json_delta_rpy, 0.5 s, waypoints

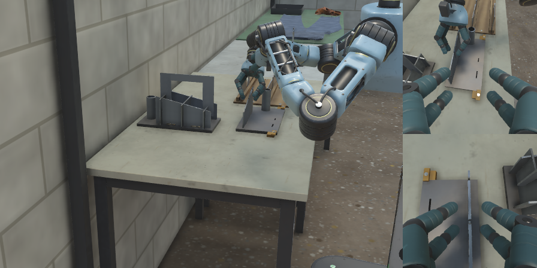R 490 -54 96, -5 57 -82, 99 13 2, 30, tips 19 -23 131, 19 23 131, -19 23 131, -19 -23 131. L 386 96 227, 21 -74 -64, -96 -27 0, 50, tips 18 33 131, 19 -33 131, -19 -33 131, -19 33 131. Base. Camera -19 1656 597, 35 -87 -35, -93 -38 1

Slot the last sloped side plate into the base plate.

{"right": {"position": {"x": -12.1, "y": -1.7, "z": 108.2}, "rotation": {"roll": 0.0, "pitch": 0.1, "yaw": 0.1}, "thumb": {"thumb_x": 0.0, "thumb_y": 0.1, "thumb_z": 0.0}, "index": {"index_x": 0.0, "index_y": 0.2, "index_z": 0.0}, "middle": {"middle_x": 0.0, "middle_y": 0.8, "middle_z": -0.1}, "ring": {"ring_x": 0.0, "ring_y": -0.8, "ring_z": -0.1}}, "left": {"rotation": {"roll": 0.1, "pitch": 0.0, "yaw": 0.0}, "thumb": {"thumb_x": 0.0, "thumb_y": 0.7, "thumb_z": -0.1}, "index": {"index_x": 0.0, "index_y": -0.6, "index_z": 0.0}, "middle": {"middle_x": 0.0, "middle_y": -0.1, "middle_z": 0.0}, "ring": {"ring_x": 0.0, "ring_y": 0.1, "ring_z": 0.0}}, "base": {"forward": 0.0, "left": 0.1, "turn_left": 0.0}}
